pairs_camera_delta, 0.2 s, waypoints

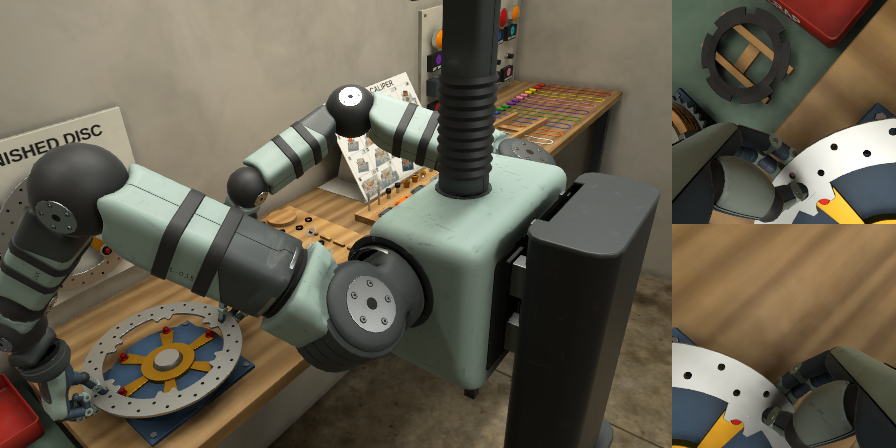R -208 176 953, -47 88 -5, 57 34 75, 2, tips 12 33 103, 19 48 105, 5 47 105, -9 36 46. L -375 272 806, 51 30 80, 38 -92 10, 3, tips 13 -33 104, 25 -48 105, 6 -47 105, -8 -36 47. Base. Camera 1511, -8 -87 -49

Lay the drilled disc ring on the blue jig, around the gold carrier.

R: position x=+1 y=+0 z=+0 rotation rx=+0.6 ry=+0.3 rz=-0.7 grip=-2 thumb thumb_x=+5 thumb_y=+21 thumb_z=-10 index index_x=-4 index_y=-20 index_z=-9 middle middle_x=-2 middle_y=-21 middle_z=-16 ring ring_x=+0 ring_y=+0 ring_z=+0 | L: position x=+1 y=+0 z=+1 rotation rx=-0.7 ry=+0.0 rz=+0.4 grip=-3 thumb thumb_x=+5 thumb_y=-26 thumb_z=-13 index index_x=-9 index_y=+17 index_z=-8 middle middle_x=-2 middle_y=+21 middle_z=-16 ring ring_x=+0 ring_y=+0 ring_z=+0 | base forward=+0 left=+0 turn_left=+0.0
